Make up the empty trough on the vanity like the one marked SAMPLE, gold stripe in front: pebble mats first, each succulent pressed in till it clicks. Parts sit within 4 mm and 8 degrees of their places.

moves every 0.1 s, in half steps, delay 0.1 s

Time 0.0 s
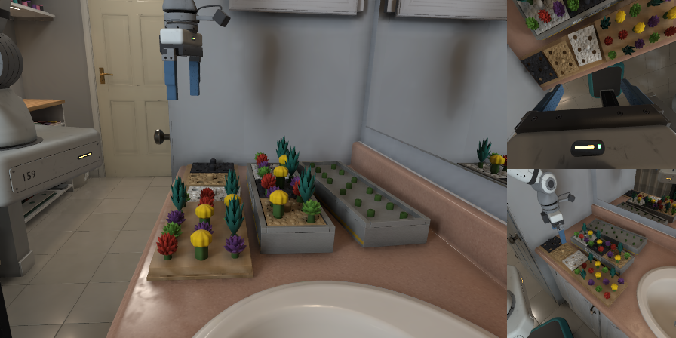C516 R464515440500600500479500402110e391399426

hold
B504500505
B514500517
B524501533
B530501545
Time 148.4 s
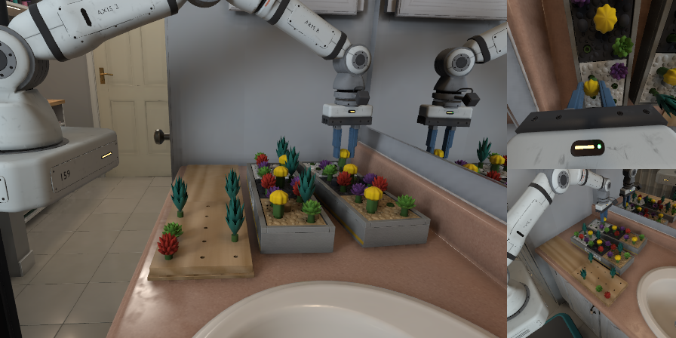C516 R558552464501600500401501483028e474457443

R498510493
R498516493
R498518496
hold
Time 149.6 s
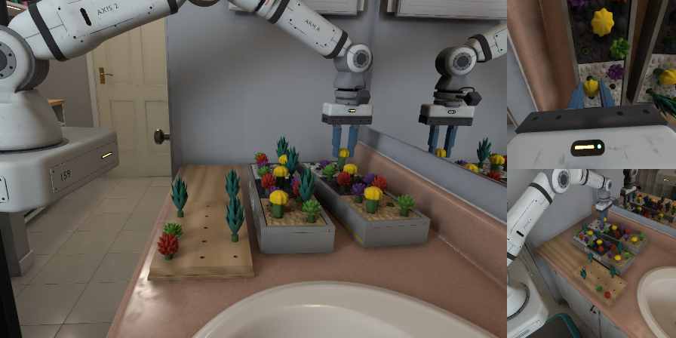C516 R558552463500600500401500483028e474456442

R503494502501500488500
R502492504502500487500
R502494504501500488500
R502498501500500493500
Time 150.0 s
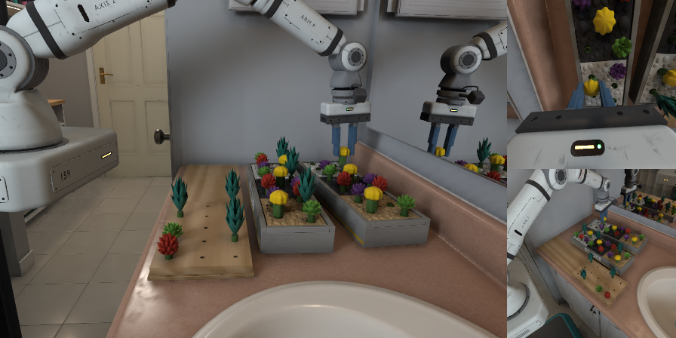C516 R558551464507600501402507483028e472453442

R502498501
hold
hold
R498504499
R500508500
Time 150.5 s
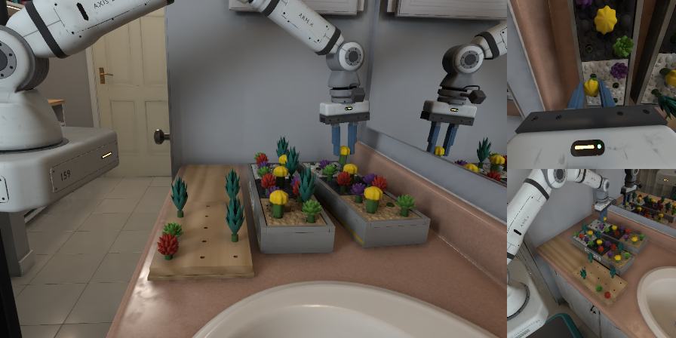C516 R558550464509600501402509483028e471451442

R500514500
R500516500
hold
hold
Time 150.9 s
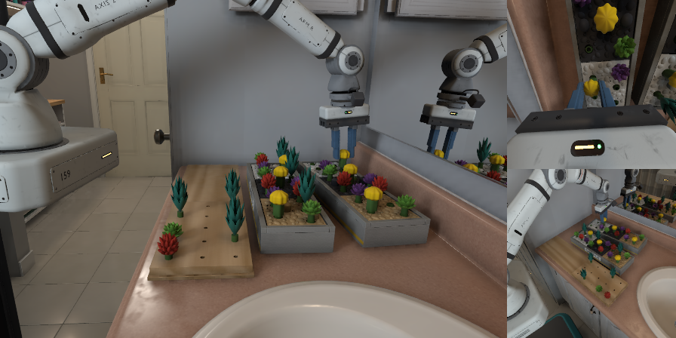C516 R558553464509600501402509483028e472452442

hold
R498512499
R498522499
R498524499
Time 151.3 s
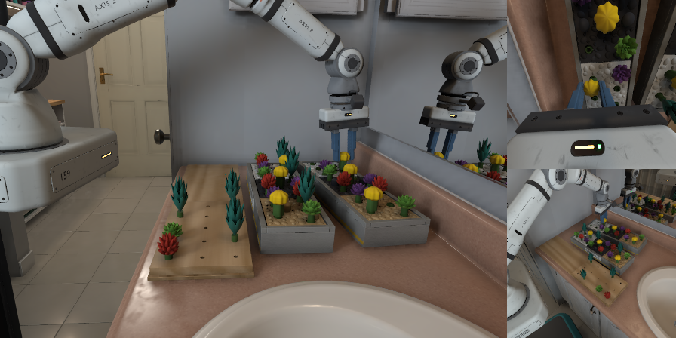C516 R559555464510600501402510483028e473453442

R497524500
hold
hold
R498512499
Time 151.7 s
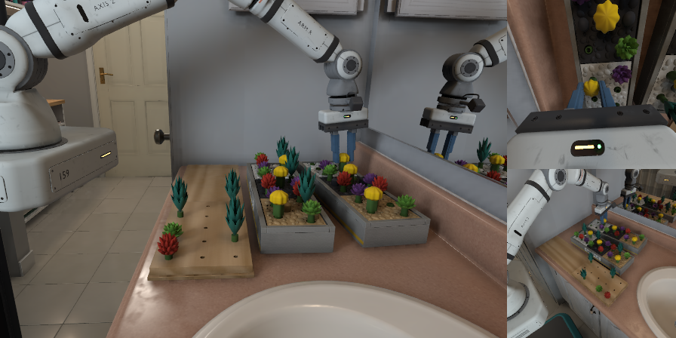C516 R558555464511599501402511483028e473453442

R498500499
R498498499
hold
hold
R500498500500500503512
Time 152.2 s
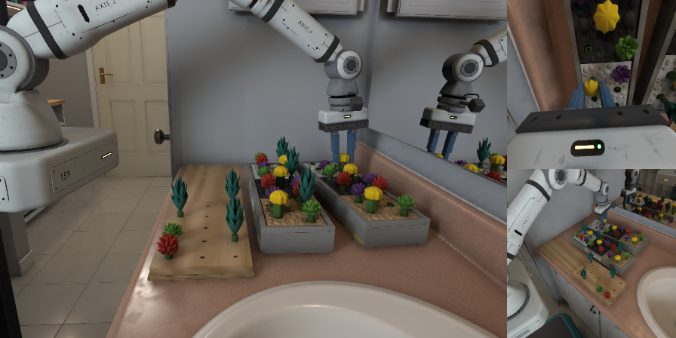C516 R558555464511599502402511483028e472453442

hold
hold
hold
hold
hold
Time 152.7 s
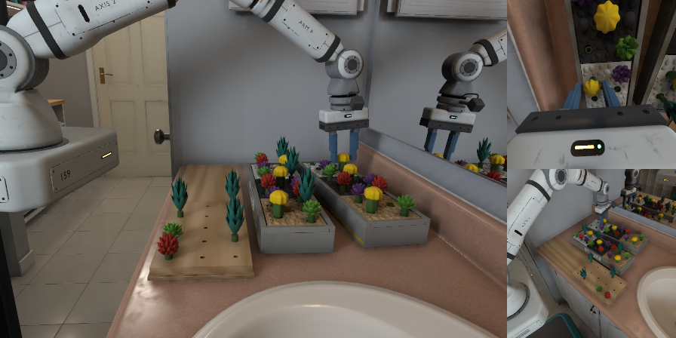C516 R559555464510600502402510483040e473453442

hold
hold
R498470499
R495440496
R485416487
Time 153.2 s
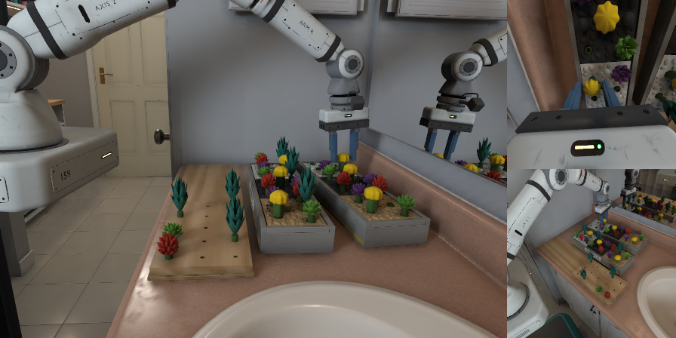C516 R558553464509600502402509483040e472452442

R472414474
R454430454
R436458436
R427484424499500502500
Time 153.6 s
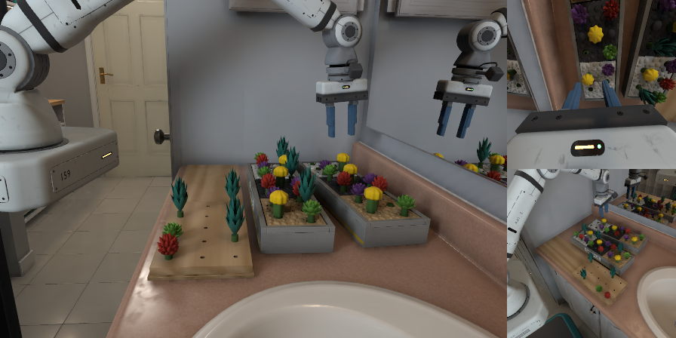C516 R553536458510600502402510483040e465439438

R425500423499498504500
R424510424498498506500
R422512423
R423510422499500504500
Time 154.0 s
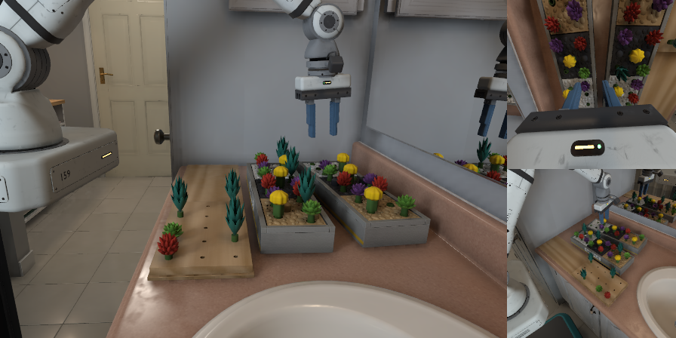C516 R538535442508600501402508482040e455426430

R423510422499500504500
R425512423499498504500
R424512424499498504500
R422510423498500506500
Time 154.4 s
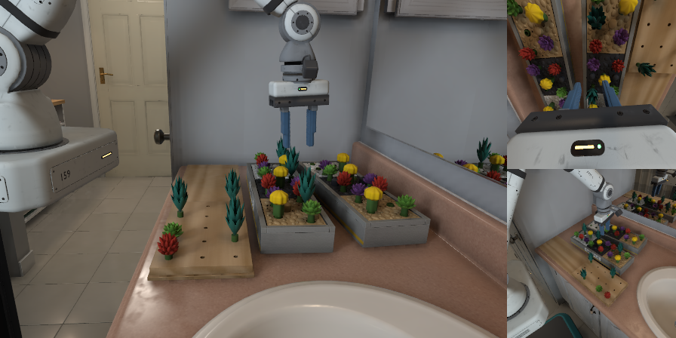C516 R522538425506600501402506481040e447419422

R423510422498500506500
R425510423
R424510424499500504500
R424510424499498504500
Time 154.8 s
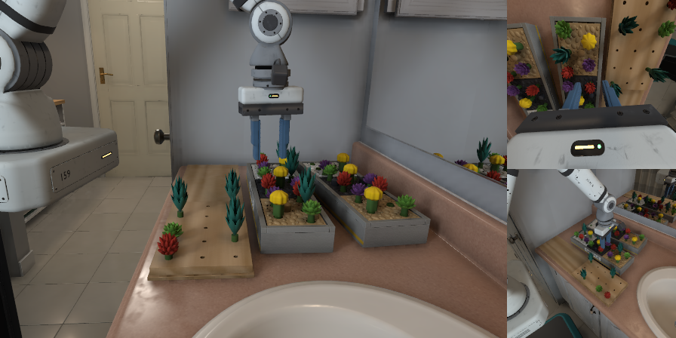C516 R506540408502600501402503481040e440414414

R424512424
R425510423
R425510423499500502500
R427510424
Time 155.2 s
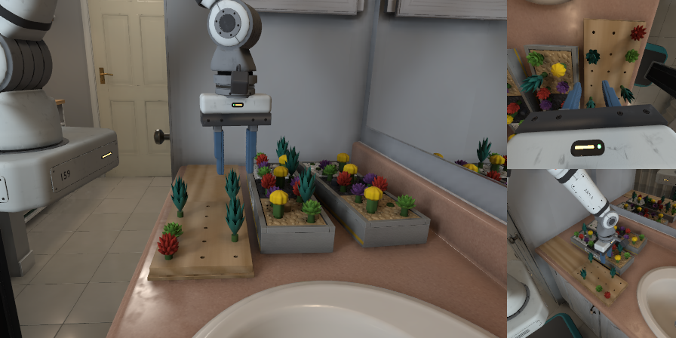C516 R491543392501600501402501480040e434411407

R428512425
R434510432
R442508440499498502500
R454506454
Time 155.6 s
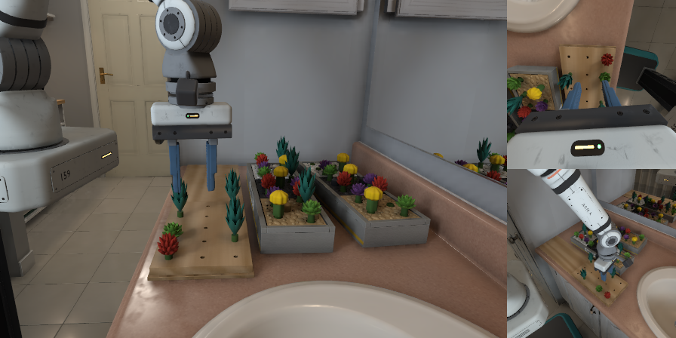C516 R476545376501600501402501480040e428409399

R468504466
R481502481
hold
hold
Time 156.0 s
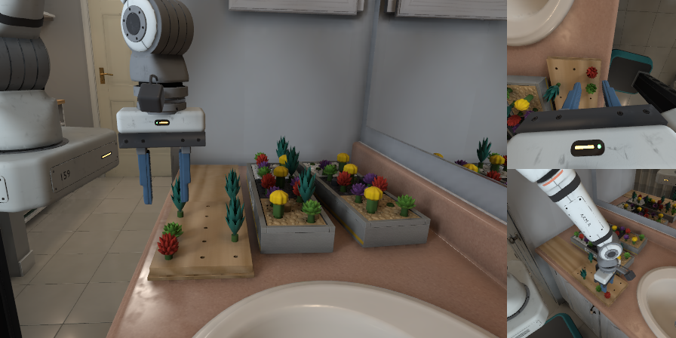C516 R469546368500600501402500479040e425409395

hold
R501538498
R502574497
R502584497
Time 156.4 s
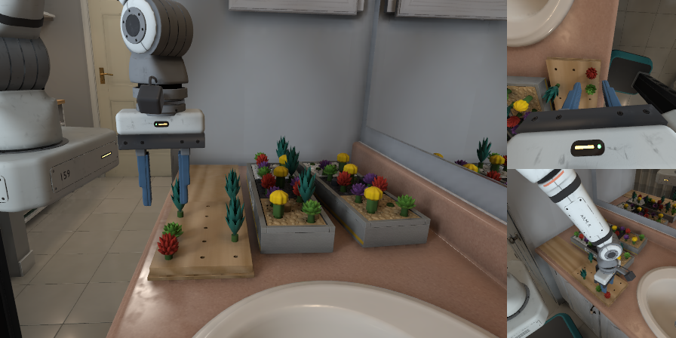C516 R469548368500600500402500479040e427410394

R501570498
R497546500
R499528502
R500512500
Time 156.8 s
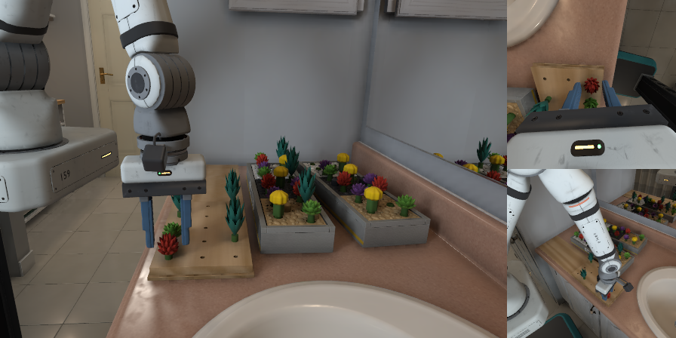C516 R469564367500600500402500479040e439420386

hold
hold
R500498500500500500460
hold
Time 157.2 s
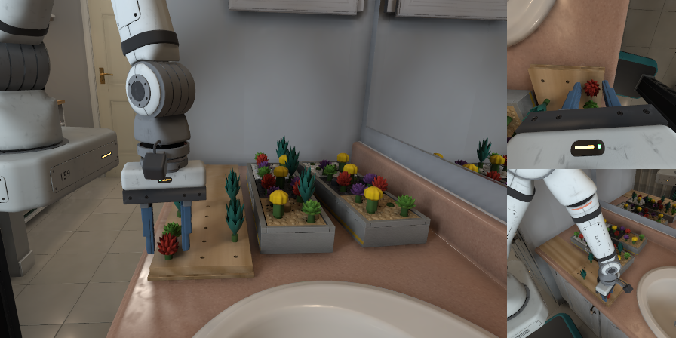C516 R469565367500600500402500479040e439420386

hold
hold
hold
hold
R500470500
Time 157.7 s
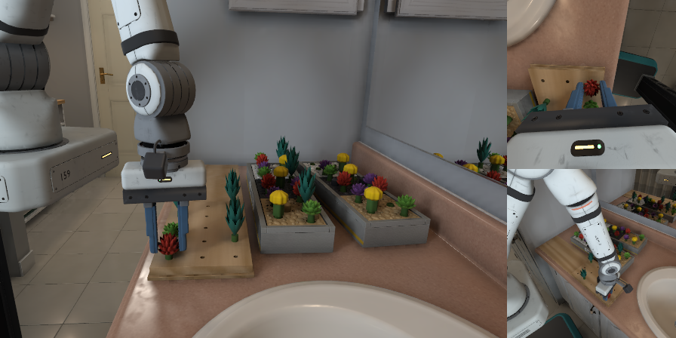C516 R469565368500600500402500479030e439420386

R502440501
R506414512
R517406525500500500500
R535416543
